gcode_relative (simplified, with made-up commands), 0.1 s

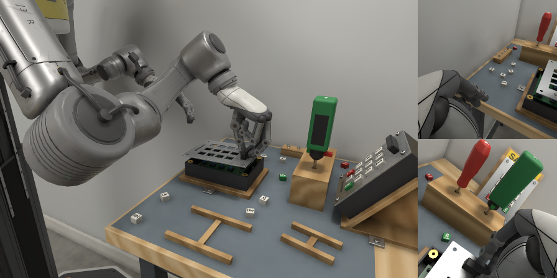R 546 -182 978, 0 0 -100, 80 -60 0, 7, tips 16 34 134, 25 57 135, 6 57 135, -11 47 60. L 377 75 980, 5 -59 -81, -98 -17 6, 104, tips 9 10 133, 25 -112 135, 6 -113 135, -11 -113 131. Base. Camera 362 -742 1230, 15 92 -36, 99 -16 1

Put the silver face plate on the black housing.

T1 G91 G1 X1.7 Y5.2 Z-5.6 A0.0 B0.0 C0.0 S0.0
